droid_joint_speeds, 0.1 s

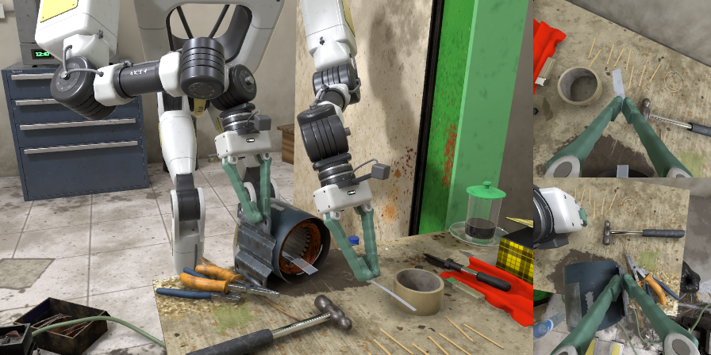R joints 75 9 -51 88 -79 -70 -70, 614 -45 144, 42 8 -90, 33 -94 7, 2. L joints 69 -2 -40 59 15 -64 -139, 763 104 75, 52 11 -85, 26 -96 3, 0. Torso joints 282. Camera 1376 -292 486, -90 31 -32, 33 95 0

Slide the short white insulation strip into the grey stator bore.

[0.00, 0.00, 0.00, 0.00, 0.00, 0.00, 0.00, 1.00, -0.38, 0.41, -0.11, 1.13, -0.06, -0.51, -0.15, 1.00, 0.000]
